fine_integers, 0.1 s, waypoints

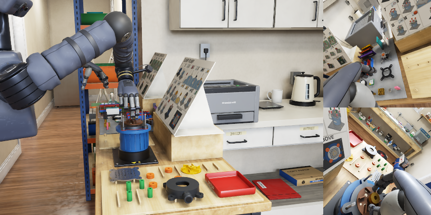R 475 -81 175, -2 -4 -100, -29 -96 4, 30, tips 15 24 124, 24 69 125, 7 69 125, -10 40 66, -22 39 60. L 471 305 240, 0 0 -100, -100 0 0, 96, tips 15 12 123, 21 -106 124, 4 -106 125, -13 -107 122, -28 -104 102. Base. Camera -62 -1149 446, 52 83 -20, 85 -53 -1
47516,-8089,17535,30680,-4549,-149,2984,1494,2444,12389,2409,6918,12539,656,6937,12532,-1009,4021,6575,-2168,3883,5975,47120,30501,24013,22215,-22214,-14,9600,1509,1200,12309,2107,-10566,12423,400,-10620,12530,-1251,-10689,12155,-2812,-10440,10220,0,0,0

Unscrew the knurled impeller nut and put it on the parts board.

47579,-8080,17467,30703,-4483,-162,2358,1494,2844,12489,2409,6418,12539,656,6437,12532,-1012,4026,6532,-2147,3878,5972,47165,30421,23925,22213,-22212,-10,9600,1510,1197,12310,2107,-10566,12423,400,-10620,12530,-1251,-10689,12155,-2812,-10440,10220,1,27,-7
